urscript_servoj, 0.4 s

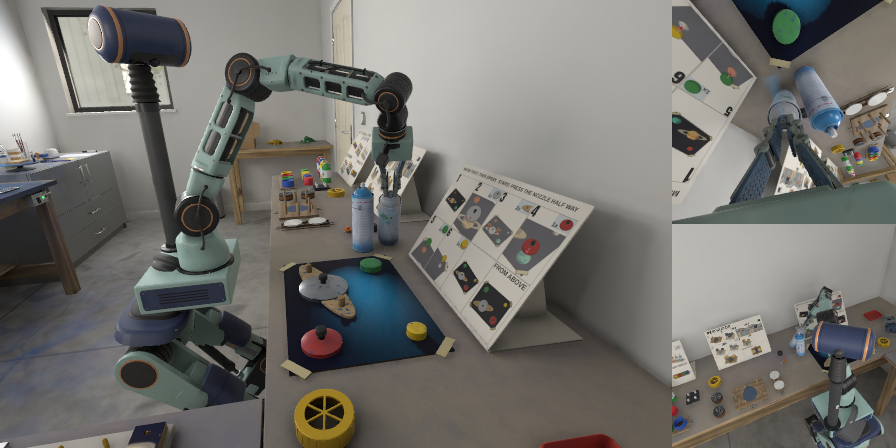R joints -12 24 -43 85 46 86 71, 545 -27 1026, 16 48 -86, -95 31 0, 10. Torso joints 221. Base. Camera 254 -898 1256, 15 93 -34, 99 -17 -3
servoj([-0.2143, 0.4231, -0.7492, 1.4914, 0.8080, 1.4960, 1.2453])
rq_move(236)
set_torso([0.221])
set_base([0.000, 0.000, 0.0000])

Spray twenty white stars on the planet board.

servoj([-0.2204, 0.4277, -0.7463, 1.4994, 0.8085, 1.4830, 1.2449])
rq_move(255)
